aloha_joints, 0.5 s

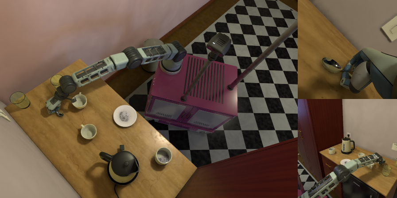R joints -47 62 -4 33 16 37 -20, 930 656 6, 16 15 -98, 53 82 21, 0, tips 15 30 90, 16 44 92, 5 37 61, -8 33 54, -18 33 49. Camera 421 997 1151, -3 -45 -89, -97 -20 13
[-0.812, 1.077, -0.067, 0.574, 0.273, 0.647, -0.353, 0.00, 0.015, 0.030, 0.090, 0.016, 0.044, 0.092, 0.005, 0.037, 0.061, -0.008, 0.033, 0.054, -0.018, 0.033, 0.049]

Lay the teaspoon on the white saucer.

[-0.812, 1.072, -0.070, 0.558, 0.270, 0.668, -0.346, 0.00, 0.016, 0.032, 0.089, 0.016, 0.040, 0.090, 0.005, 0.037, 0.057, -0.008, 0.034, 0.051, -0.018, 0.033, 0.046]
